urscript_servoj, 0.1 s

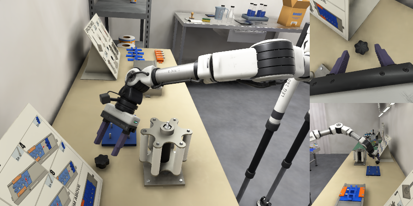R joints -19 107 120 79 108 66 -100, 935 -83 67, 53 32 -79, 52 -85 1, 66. Torso joints 672. Camera 1017 438 546, -34 -78 -52, -93 36 7
servoj([-0.3267, 1.8607, 2.0902, 1.3832, 1.8873, 1.1549, -1.7533])
rq_move(103)
set_torso([0.672])

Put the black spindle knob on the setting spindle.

servoj([-0.3214, 1.8339, 2.0996, 1.3393, 1.8957, 1.1356, -1.7296])
